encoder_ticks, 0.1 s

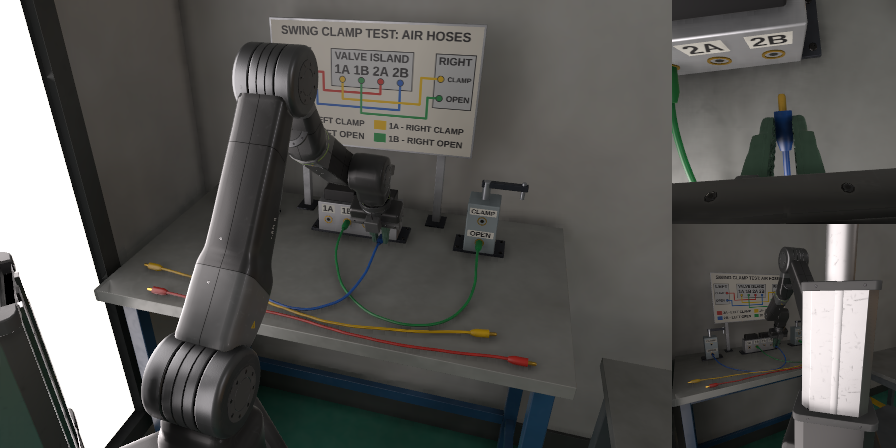R joints -39 46 79 1 30 -2, 590 354 906, 32 27 -91, 65 -76 0, 14. Torso joints 445. Base. Camera -45 -547 1562, 43 76 -49, 86 -50 -2
1601,2572,2949,2065,2388,2021,14,445,0,0,2048

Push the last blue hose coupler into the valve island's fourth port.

1599,2597,2906,2070,2408,2005,0,445,0,0,2048
